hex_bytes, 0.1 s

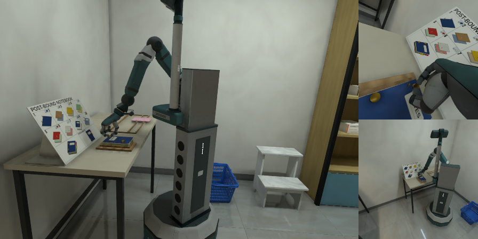R -376 417 1151, -1 100 0, -84 0 -54, 3, tips 18 33 107, 19 57 108, 7 45 64. Base. Camera 477, 1 25 97, 100 -6 0

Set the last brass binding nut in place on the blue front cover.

816819826800800800FF2800800800800800800800800800800800800
